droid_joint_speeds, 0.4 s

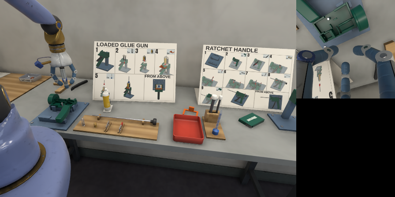R joints -35 33 -41 107 28 50 -43, 506 29 103, 2 0 -100, 92 39 2, 34, tips 0 -24 147, 21 12 146, -22 12 146. Torso joints 476. Base. Camera -222 -314 443, 86 -5 -50, -4 -100 2

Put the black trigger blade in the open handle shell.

[0.03, 0.46, -0.20, -0.64, 0.32, 0.37, 1.41, 0.75, 0.000, -0.009, 0.002, 0.007, 0.005, 0.003, -0.007, 0.004, 0.003, 0.000, 0.000, 0.000, 0.000]
